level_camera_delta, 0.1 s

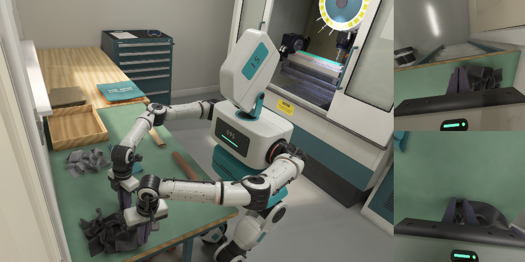R -214 823 750, 0 100 0, 77 0 -64, 21. L -117 795 588, -11 99 8, -86 -5 -50, 3. Base. Camera 837, 4 51 86, 100 -8 0

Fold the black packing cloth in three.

R500500500500500500492 L500500500500500500499 B500500500
